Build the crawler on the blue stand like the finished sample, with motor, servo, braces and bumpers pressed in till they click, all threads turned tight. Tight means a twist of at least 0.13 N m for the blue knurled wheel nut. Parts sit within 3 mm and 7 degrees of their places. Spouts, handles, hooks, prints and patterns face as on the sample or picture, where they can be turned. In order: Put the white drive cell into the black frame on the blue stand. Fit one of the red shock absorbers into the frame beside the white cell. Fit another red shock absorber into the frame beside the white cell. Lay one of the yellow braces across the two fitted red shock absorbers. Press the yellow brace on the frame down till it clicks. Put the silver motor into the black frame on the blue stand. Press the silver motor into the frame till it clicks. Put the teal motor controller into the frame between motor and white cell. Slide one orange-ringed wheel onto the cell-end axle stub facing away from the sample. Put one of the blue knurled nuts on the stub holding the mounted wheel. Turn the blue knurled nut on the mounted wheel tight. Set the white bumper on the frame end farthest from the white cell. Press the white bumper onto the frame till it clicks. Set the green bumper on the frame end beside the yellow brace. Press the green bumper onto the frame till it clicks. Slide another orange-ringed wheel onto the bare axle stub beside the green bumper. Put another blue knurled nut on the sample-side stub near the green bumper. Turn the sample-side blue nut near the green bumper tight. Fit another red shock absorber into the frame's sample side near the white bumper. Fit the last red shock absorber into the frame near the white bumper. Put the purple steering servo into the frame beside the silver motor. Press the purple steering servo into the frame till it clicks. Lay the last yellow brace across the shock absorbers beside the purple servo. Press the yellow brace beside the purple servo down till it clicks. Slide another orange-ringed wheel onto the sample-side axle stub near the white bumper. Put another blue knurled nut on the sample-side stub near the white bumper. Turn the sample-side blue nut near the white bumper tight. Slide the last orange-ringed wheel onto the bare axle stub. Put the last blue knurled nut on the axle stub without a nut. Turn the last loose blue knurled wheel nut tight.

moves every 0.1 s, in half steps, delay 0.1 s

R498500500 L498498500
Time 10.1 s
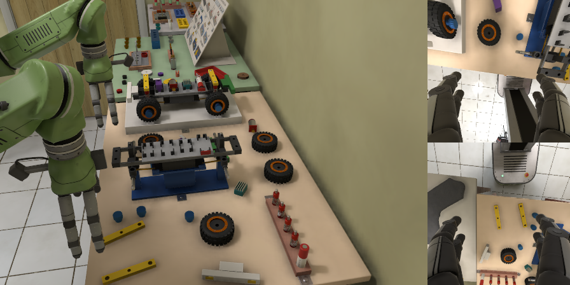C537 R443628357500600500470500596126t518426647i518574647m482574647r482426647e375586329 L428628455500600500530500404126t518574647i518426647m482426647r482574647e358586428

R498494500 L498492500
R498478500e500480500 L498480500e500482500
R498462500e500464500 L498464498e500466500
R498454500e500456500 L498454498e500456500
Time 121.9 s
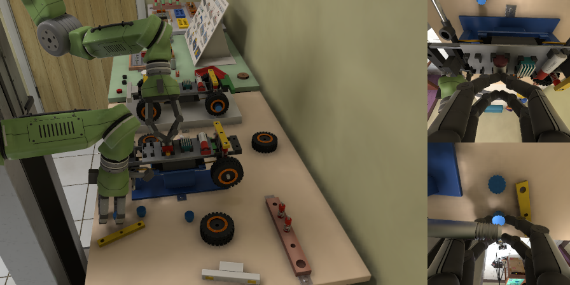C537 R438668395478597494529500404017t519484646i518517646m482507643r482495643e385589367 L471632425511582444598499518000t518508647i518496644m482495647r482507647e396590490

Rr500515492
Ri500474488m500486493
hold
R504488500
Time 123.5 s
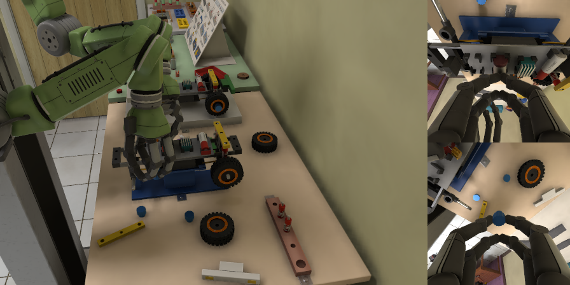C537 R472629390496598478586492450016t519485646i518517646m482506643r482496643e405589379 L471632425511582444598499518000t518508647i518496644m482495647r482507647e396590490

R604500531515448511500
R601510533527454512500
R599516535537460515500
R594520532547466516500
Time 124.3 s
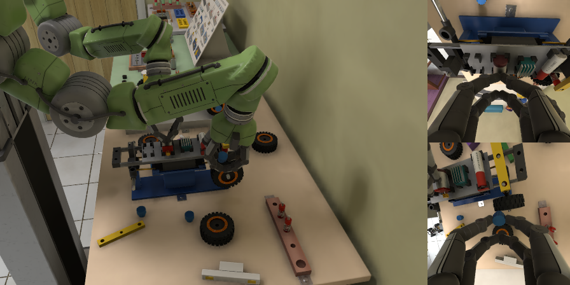C537 R510635404479592533598520507016t519485646i518517646m482506643r482496643e447587386 L471632425510582444598500518000t518508647i518496644m482495647r482507647e395591490

R574526523570490506500
R570530520566496502500
R565536516564500500500
R546546502558502497500
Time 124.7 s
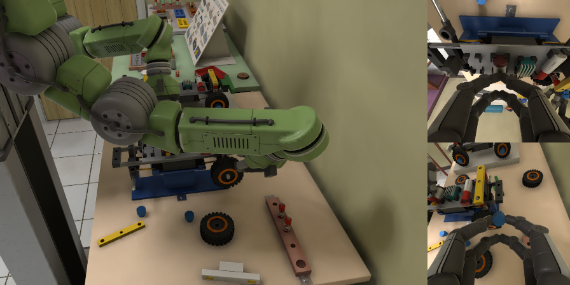C537 R524640410473566571596515522016t519485646i518517646m482506643r482496643e467587379 L471632425510582444598500518000t518507647i518496644m482495647r482507647e395591490

R525552488553506497500
R494552473547508496500
R467546463540510498500
R447542461534510497500e506500456
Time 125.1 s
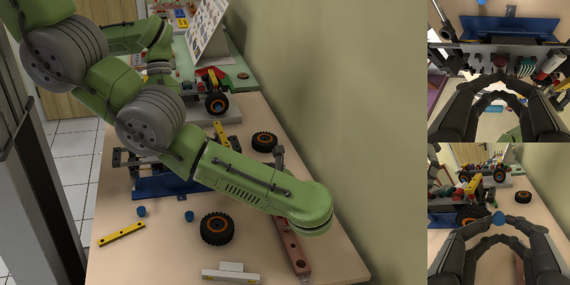C537 R524649405478537590597505522016t519485646i518517646m482506643r482496643e475587370 L472632425510582444598500518000t518507647i518496644m482495647r482507647e395591490

R443540463528508498500e504498458
R448534475518504500500e494506473
R461526491508502499500e483516490 Le496500502
R476514504
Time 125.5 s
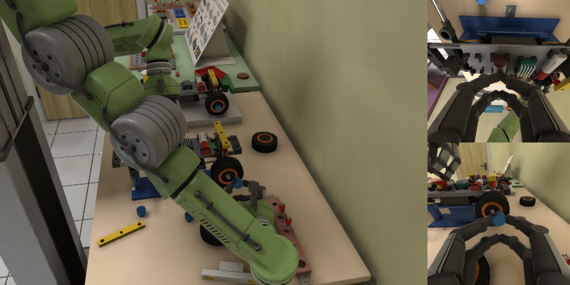C537 R513655400482523596598501518016t519485646i518517646m482506643r482496643e474588364 L472632424510583444598500518000t518507647i518496644m482495647r482507647e396591490

R487506511500500500500
R495502510
hold
hold
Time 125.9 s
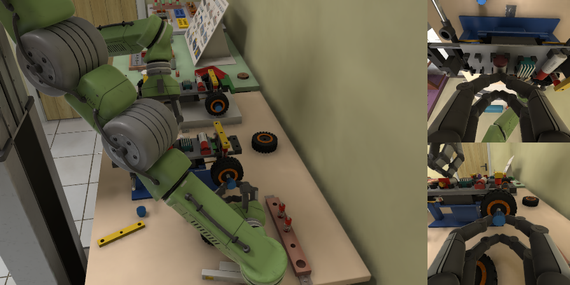C537 R511656401482523596598500518016t519485646i518517646m482506643r482496643e471590365 L472632425510582444598500518000t518507647i518496644m482495647r482507647e396590490

hold
R502502502
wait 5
R500502500
hold
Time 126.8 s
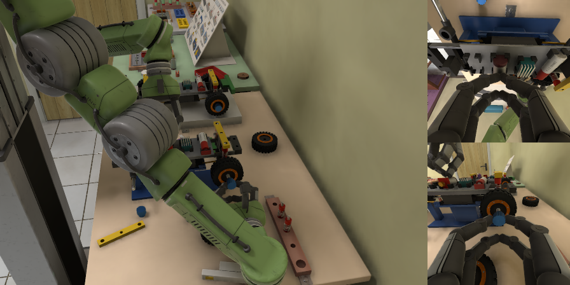C537 R511656401482523596598500518016t519485646i518517646m482506643r482496643e472590365 L472632425510582444598500518000t518507647i518496644m482495647r482507647e395590490

hold
hold
R500500502
R500500504502500500500
R499502508
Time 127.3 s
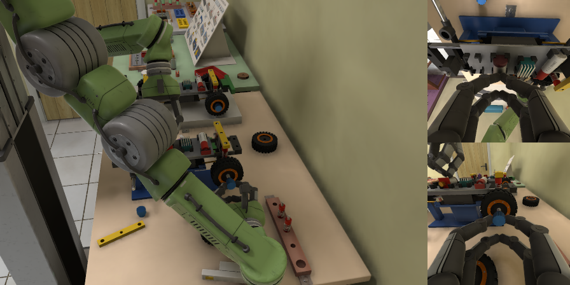C537 R511656401482523596598500518016t519485646i518517646m482506643r482496643e471590365 L472632425510582444598500518000t518507647i518496644m482495647r482507647e396590490

R499502510
R499502510
R501502508
R501500506
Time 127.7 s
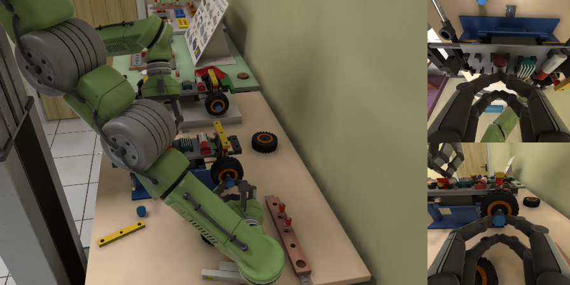C537 R511656403482522596598500518016t519485646i518517646m482506643r482496643e471591366 L472632425510582444598500518000t518507647i518496644m482495647r482507647e396590490

R499500506
hold
R502502502
hold
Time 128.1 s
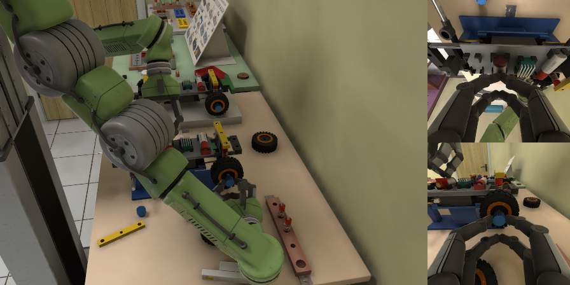C537 R510656404482522596598500518016t519485646i518517646m482506643r482496643e470591367 L472632425510582444598500518000t518507647i518496644m482495647r482507647e396590490

hold
R499500506i500475489m500487493r500513493
R499500510502502502500t500516493i500476490m500488494r500512494
R497502508503508510500t500515494i500478491m500489495r500511495
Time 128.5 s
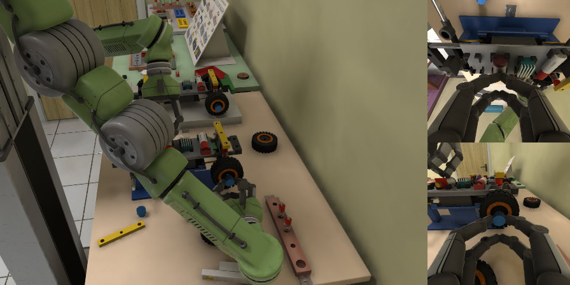C537 R510656405482522596598501518016t519485646i518517647m482507643r482496643e469591368 L472632424510582444598500518000t518507647i518496644m482495647r482507647e396590490

R496502502502514522500t500514494m500490496r500510495
R494500499496516546500i500479492m500491496r500509496
R492498499490514567500t500513495i500480492m500492496r500508496e496496500
R490496499487514581500t500512495i500481492e494500501
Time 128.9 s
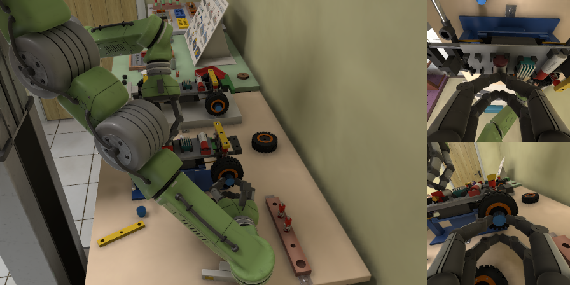C537 R509656405486519597595531508016t518485646i518517647m482507643r482495643e467591367 L471632424510582444598500518000t518507647i518496644m482495647r482507647e396590490

R492496499486514589500i500481493m500493497r500507497e492502503
R492492499484514591500t500511495i500482493m500494497r500506497
R494492501484516591500e492498503
R496490502482516591500e490500505
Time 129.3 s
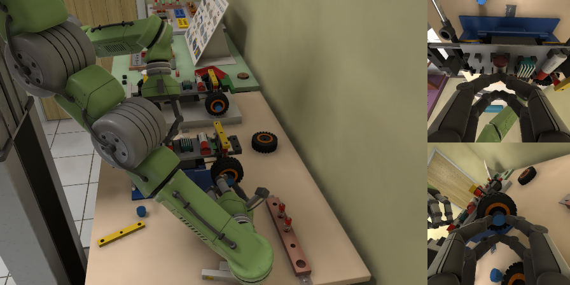C537 R506654405483520597556582493017t518484646i518517647m482507643r482495643e466590368 L472632424510582444598500518000t518507647i518496644m482495647r482507647e396590490

R498490502482514589500t500513495i500480491m500492496r500508496
R500490502483514583500t500515494i500479490m500490495r500510495e496496504
R502492500484512571500t500511496i500484493m500493497r500507496e492504505
Rt500504499i500495498m500498499r500502499
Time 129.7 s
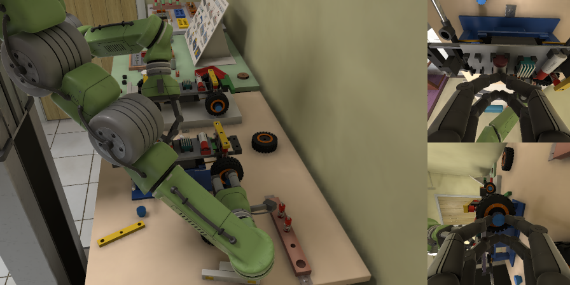C537 R506651405481520596500598479017t518484646i518516647m482507643r482495643e465589369 L471632424510582444598500518000t518507647i518496644m482495647r482507647e395590490

R502504498500500502500t500499500i500501500m500501500r500499500
R502510496507494468500t500499500i500502500m500502500r500499500
R504512498511490443500t500499499i500502500m500502500r500498500
R504514500515488421500t500499499i500503500m500502500r500497500
